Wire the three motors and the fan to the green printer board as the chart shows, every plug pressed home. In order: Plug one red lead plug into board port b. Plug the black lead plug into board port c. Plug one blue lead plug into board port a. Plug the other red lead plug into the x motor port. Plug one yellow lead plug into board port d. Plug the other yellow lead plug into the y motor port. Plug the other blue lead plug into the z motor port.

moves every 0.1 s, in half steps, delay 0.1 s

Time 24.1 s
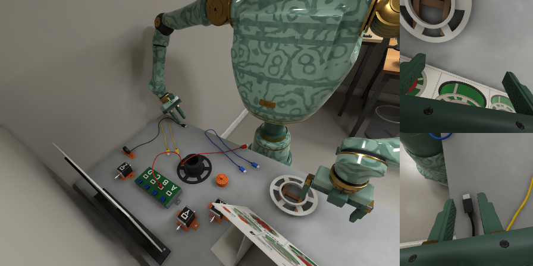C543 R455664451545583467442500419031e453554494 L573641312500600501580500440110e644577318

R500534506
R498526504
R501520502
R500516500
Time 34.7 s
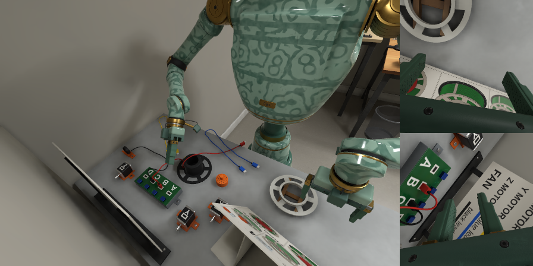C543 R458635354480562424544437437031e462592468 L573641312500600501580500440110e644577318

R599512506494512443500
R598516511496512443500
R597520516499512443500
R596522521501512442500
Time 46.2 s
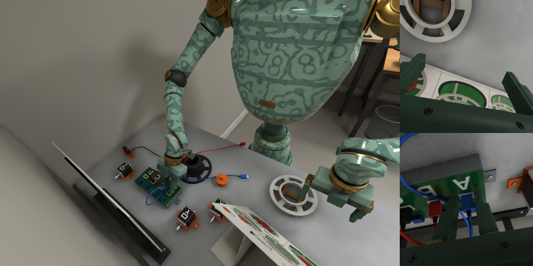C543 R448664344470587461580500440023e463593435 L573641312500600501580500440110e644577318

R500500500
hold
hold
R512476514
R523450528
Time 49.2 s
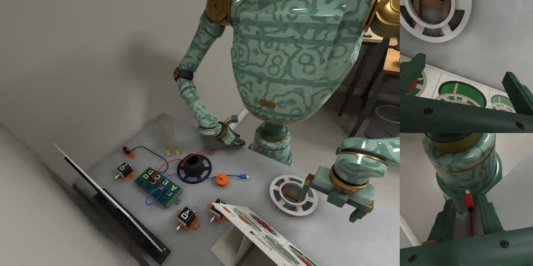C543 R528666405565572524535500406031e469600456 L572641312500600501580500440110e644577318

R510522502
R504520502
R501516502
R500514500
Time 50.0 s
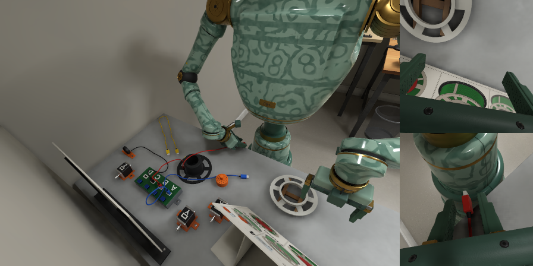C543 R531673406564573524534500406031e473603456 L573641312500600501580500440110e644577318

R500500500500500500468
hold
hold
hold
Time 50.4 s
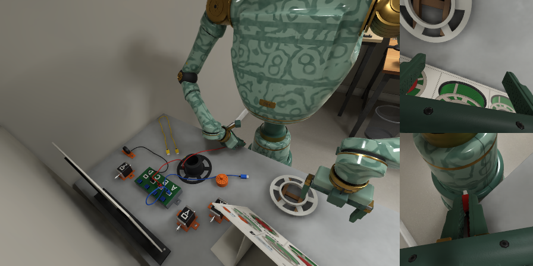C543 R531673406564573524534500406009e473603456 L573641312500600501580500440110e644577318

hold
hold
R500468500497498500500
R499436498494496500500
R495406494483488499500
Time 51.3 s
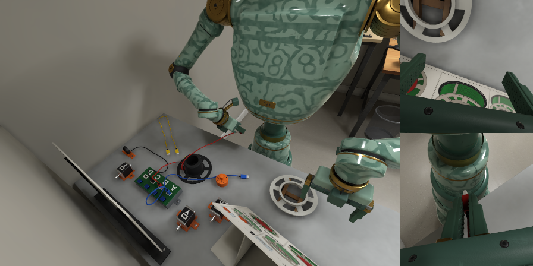C543 R529645402563576516548478415009e464596459 L573641312500600501580500440110e644577318

R482380473463472497500
R480382470463470497500e465460474
R476384465465470498500e467460467
R474386459464470501500e469458460
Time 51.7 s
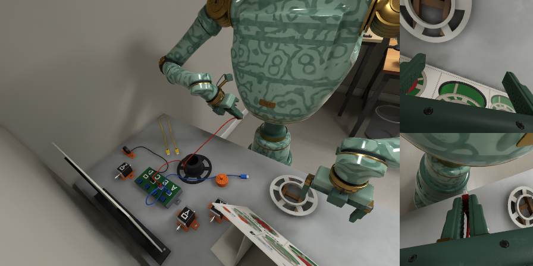C543 R525620396561579508563457435008e455586456 L573641312500600501580500440110e644577318

R470388452464470501500
R465394446464470501500
R459402438464470501500
R451412426464470504500e486462446
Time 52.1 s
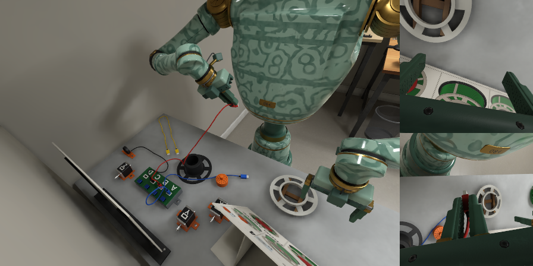C543 R517597386559581500575445464008e449577446 L573641312500600501580500440110e644577318

R445428416464470504500e496472443
R439454405464470507500e505488444
R436482399464472507500
R437516397464472510500
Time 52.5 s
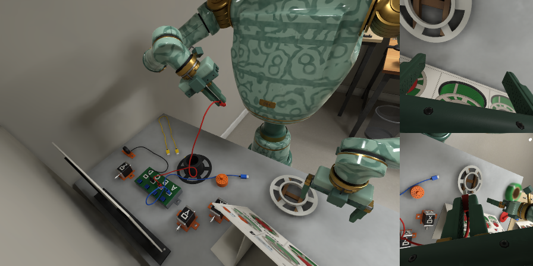C543 R507585370558581493581442492008e448570435 L573641312500600501580500440110e644577318

R439544400464472510500
R447568409463472512500e549556459
R454586421465472514500e557566465
R462600430465472514500e563568473
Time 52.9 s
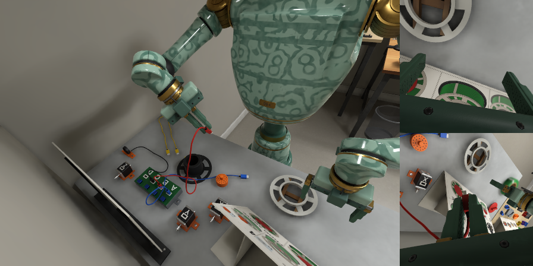C543 R494594347555582484582451528008e455577424 L572641312501600501580500440110e644577318

R469608438466472515500e566566479
R478614448466472518500
R485618458467472517500
R490620466467472517500
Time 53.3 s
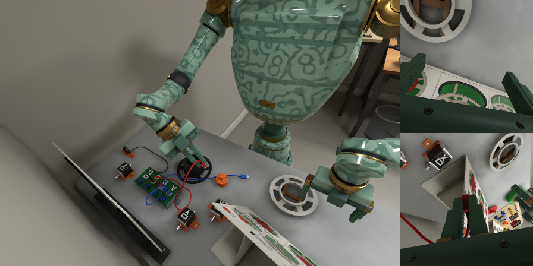C543 R488617335551582476577469556008e468590418 L572641312500600501580500440110e644577318

R498624473467472520500
R509624479467474520500
R518616485470474520500
R526590481479482515500
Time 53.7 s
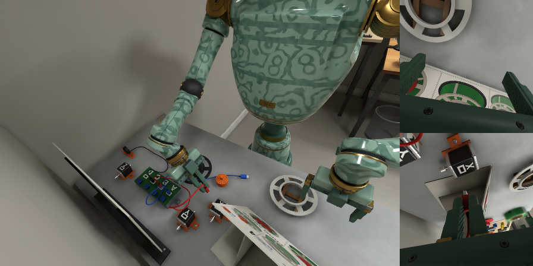C543 R488642329548582468565492575008e480598418 L572641312500600501580500440110e644577318

R532558479
R521528485
R509510495498500501500
hold
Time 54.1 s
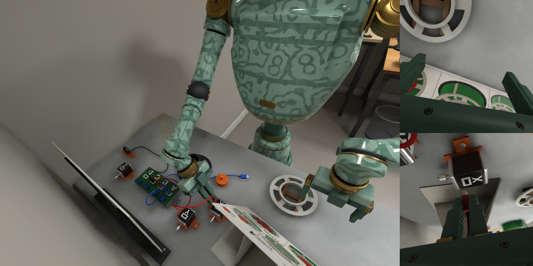C543 R493653325545582465561500579008e486601415 L573641312500600501580500440110e644577318

hold
hold
hold
hold
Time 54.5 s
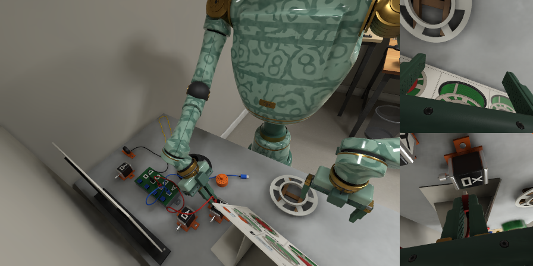C543 R493653325545582464561501580008e486601416 L573641312500600501580500440110e644577318

hold
R507508499
R512516498
R512520498503500500500
R507518499
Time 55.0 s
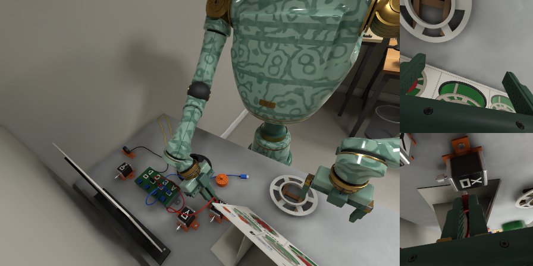C543 R495654325546582465561501580008e487601415 L573641312500600501580500440110e644577318

R504514499
R502512499
R500506500
hold
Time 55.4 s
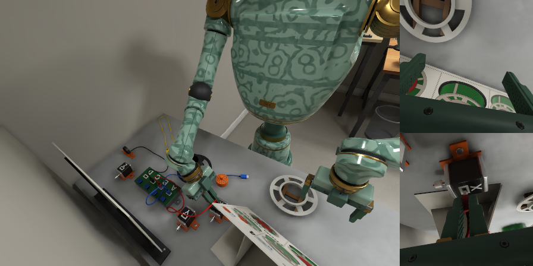C543 R496658325546582466560500580008e488601414 L573641312500600501580500440110e644577318

hold
hold
R498502501
R498506501
R500508500
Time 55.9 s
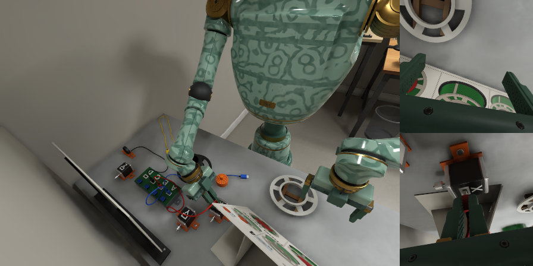C543 R496658325545582466561500580008e488601414 L573641312500600501580500440110e644577318

R500510500
R500516500
R498520501
R500526500
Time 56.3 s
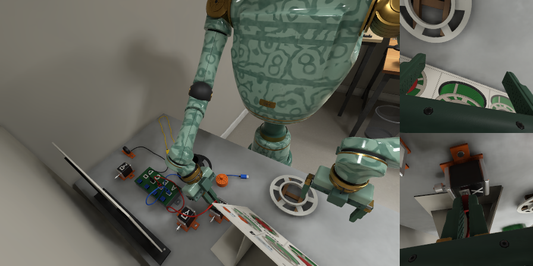C543 R495659325546582465560500580008e488600413 L573641312500600501580500440110e644577318

R500526500
R500522500
R500520500
R500514500
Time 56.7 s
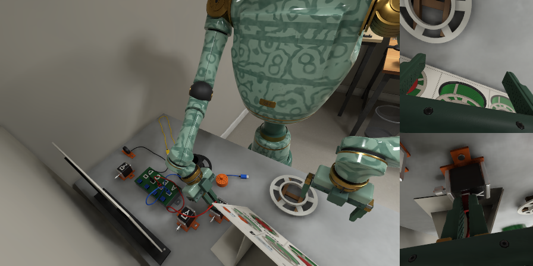C543 R495661325546581465560500580008e489600412 L573641313500600501580500440110e644577318

R500508500
R500504500
R500500500
hold
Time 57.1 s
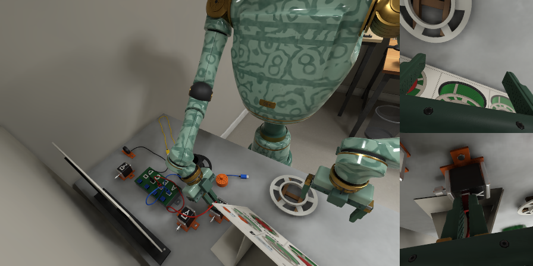C543 R495661325546582466560500580008e489600413 L573641312500600501580500440110e644577318

R500498500
hold
hold
R500498500499500498515
hold
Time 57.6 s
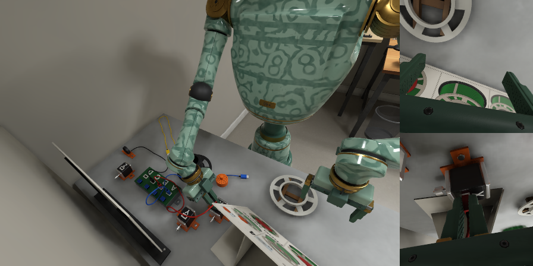C543 R495661325546582466560500580011e489600413 L573641312500600501580500440110e644577318

hold
hold
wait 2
R483476514
R466452528500502500500
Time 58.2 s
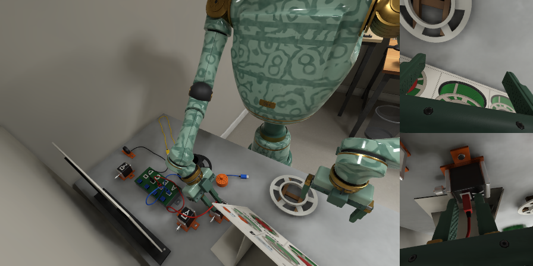C543 R495660325546582465560500580023e489600413 L573641312500600501580500440110e644577318

R456434537505512496500
R455430540511526491500
R461434541517540486500
R468446540520548480508
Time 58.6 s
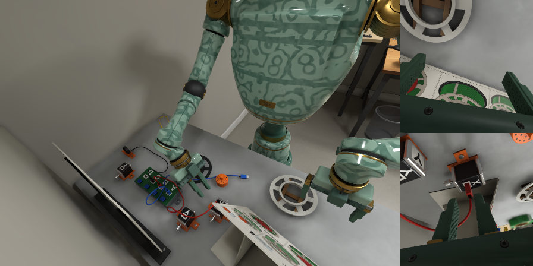C543 R486647333544582463571494571023e482602422 L572641312500600501580500440110e644577318

R469454541522554476500e483508545
R469462547522554476500
R469468550521554475500
R467472551521554475500
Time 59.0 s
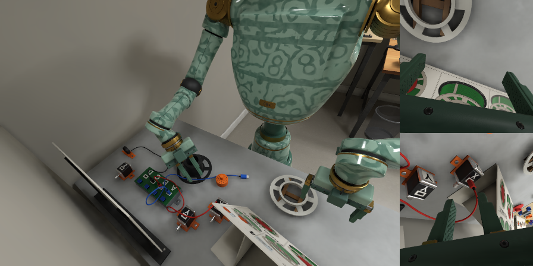C543 R479637342541581459589473536031e478604433 L573641312500600501580500440110e644577318

R467476554521554475500
R465480555519554473500
R467484557518554472500e489498559
R467488554518552472500e494498558
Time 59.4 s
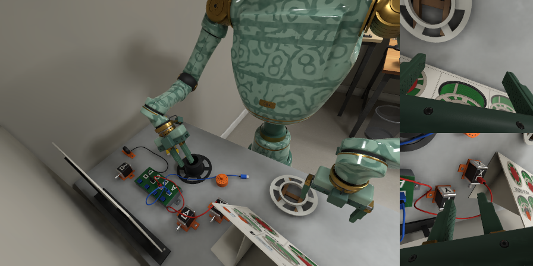C543 R472633353539580454588454494031e473603445 L573641312500600501580500440110e644577318

R465492555518552472500e494494558
R465496555518552472500e492492559
R467498557517552470500e495492559
R467500557517552470500e498490559
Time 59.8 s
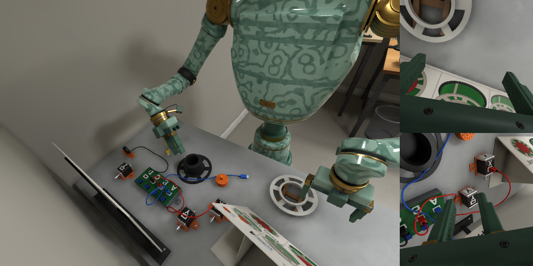C543 R464632365536578449567440456031e472602458 L573641312500600501580500440110e644577318

R465502555517552470500e501488557
R465504555514550470500e504488554
R465508555516550469500e505490553
R465510555516550469500
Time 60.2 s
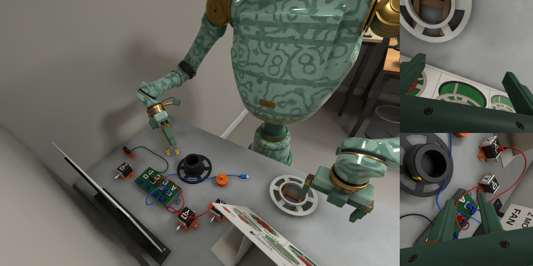C543 R457632377533576444530436430031e472600470 L573641312500600501580500440110e644577318

R467514554514550467500
R467516554513552466500
R468520553513550466500
R468522553513550466500e515494534
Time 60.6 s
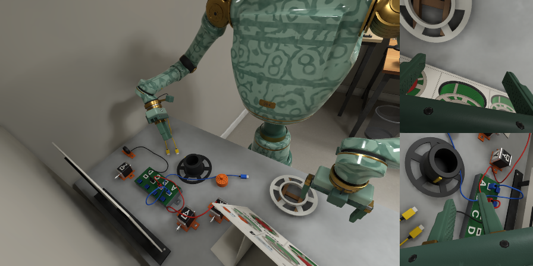C543 R449636388530574440485442420031e473597480 L573641312500600501580500440110e644577318

R469526550513550466500
R470532549512550464500
R470536546510548465500
R472540544512548464500
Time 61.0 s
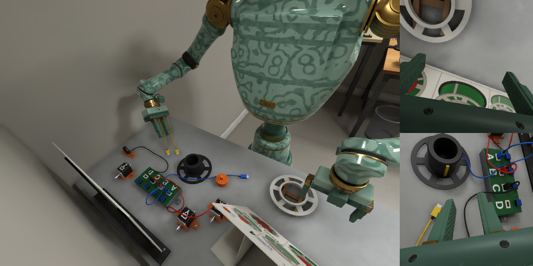C543 R443642399527572436443458429031e476596487 L573641312500600501580500440110e644577318

R475544539510548463500
R476550533509548464500e514510498
R484556524509548461500e517516489
R488558513509544464500e511518483
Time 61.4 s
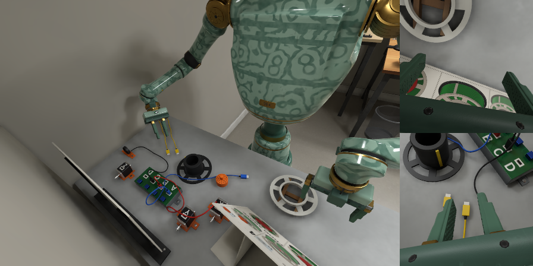C543 R438652407524570432414483453031e479596489 L572641312500600501580500440110e644577318

R496558501505530475500
R499552493503516487500
R500532494
hold
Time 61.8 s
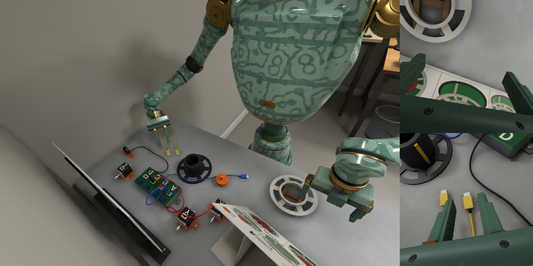C543 R437664407522568430405500470031e481600484 L572641312500600501580500440110e644577318

hold
hold
R504514492
R510528484
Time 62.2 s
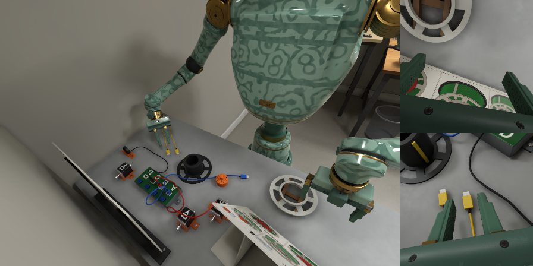C543 R437664407522568430405500470031e481601484 L573641312500600501580500440110e644577318

R510532484
R505528491
R502522496
R502516499
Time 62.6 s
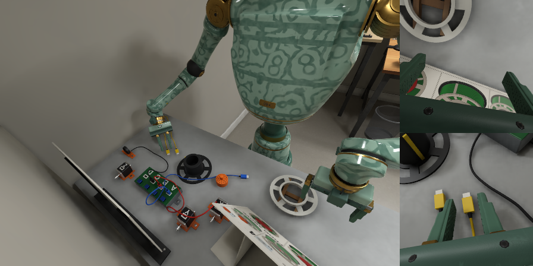C543 R439671404522568430405500470031e482603479 L573641312500600501580500440110e644577318

R500514500
R500510500
R500504500
hold
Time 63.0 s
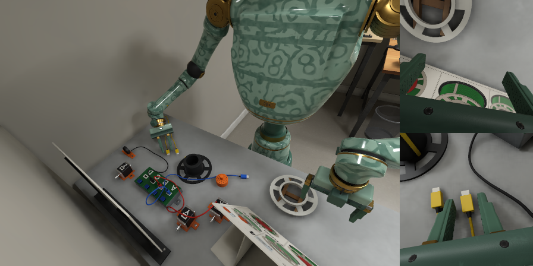C543 R439673403522568430405500470031e482604477 L573641312500600501580500440110e644577318

hold
R500500500500500500468
hold
hold
hold
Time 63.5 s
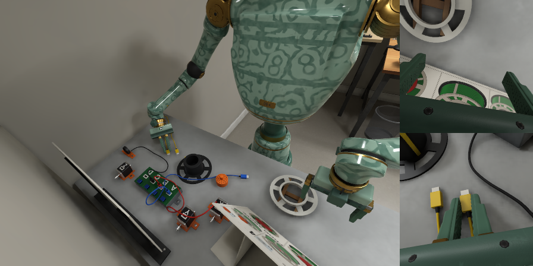C543 R439674403522568430405500470014e482604477 L573641312500600501580500440110e644577318

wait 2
R500470500500500503500
R500444500499496508500
R497436497497484524500
R495442494492474540500e512492527
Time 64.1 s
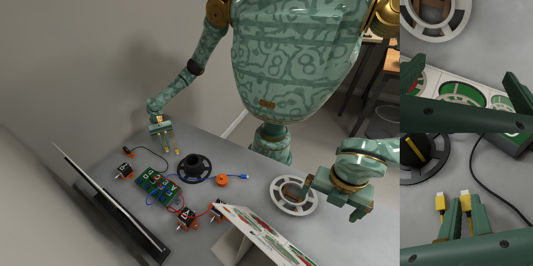C543 R438666404520569431405495468014e482603481 L572641312500600501580500440110e644577318

R493446488493470550500e514496520
R490448485496470551500e509496516
R486450483498468551500
R485452482498468551500
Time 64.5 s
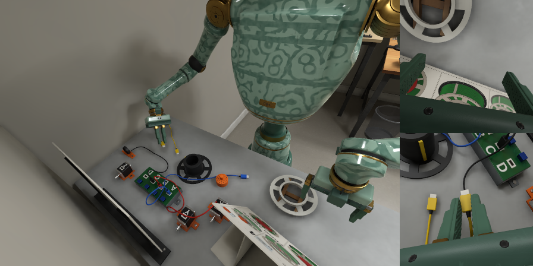C543 R436655401509572431423462449014e484601486 L573641312500600501580500440110e644577318

R482452479500468552500
R479454475503468550500
R478458471504468549500
R476462468504468549500
